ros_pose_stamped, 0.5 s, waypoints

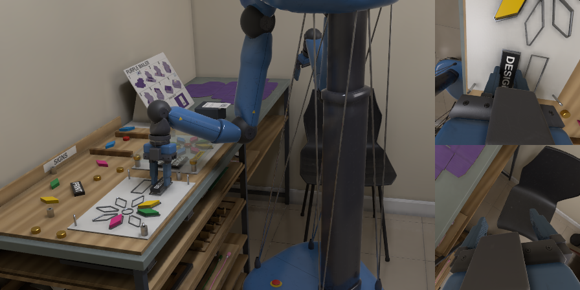R 441 -469 971, 41 -28 -87, -29 -94 17, 94. L 150 603 863, -9 15 -99, 86 50 0, 33. Base. Camera -1111 1428 1533, 71 -61 -35, -66 -75 -5
right_pose: {position: {x: 0.4413, y: -0.4689, z: 0.9710}, orientation: {x: 0.958, y: -0.125, z: 0.230, w: 0.116}}
right_gripper: {position: 0.0940}
left_pose: {position: {x: 0.1497, y: 0.6035, z: 0.8633}, orientation: {x: -0.496, y: -0.864, z: -0.042, w: 0.075}}
left_gripper: {position: 0.0328}
base: {forward: 0.0000, left: 0.0000, turn_left: 0.000}

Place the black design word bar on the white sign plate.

right_pose: {position: {x: 0.4412, y: -0.4686, z: 0.9709}, orientation: {x: 0.958, y: -0.125, z: 0.230, w: 0.117}}
left_pose: {position: {x: 0.1503, y: 0.6032, z: 0.8549}, orientation: {x: -0.496, y: -0.864, z: -0.042, w: 0.075}}
left_gripper: {position: 0.0428}
base: {forward: 0.0001, left: 0.0000, turn_left: 0.000}
